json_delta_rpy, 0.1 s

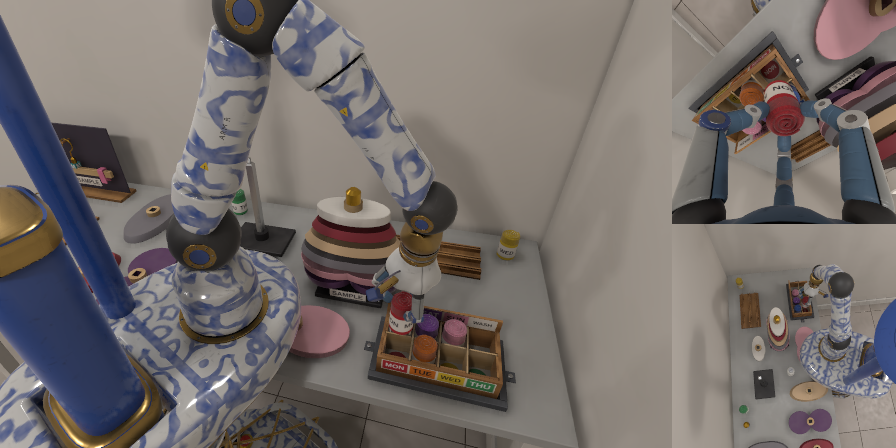R 279 -249 184, 14 15 -98, 66 73 21, 40, tips 0 -27 146, 25 15 146, -24 14 146. Base. Camera -186 -475 740, 62 51 -60, 63 -78 -2

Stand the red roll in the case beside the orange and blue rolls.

{"arm": {"position": {"x": -1.6, "y": -0.3, "z": -1.5}, "rotation": {"roll": 0.2, "pitch": 0.1, "yaw": -0.7}, "grip": 0.18}}
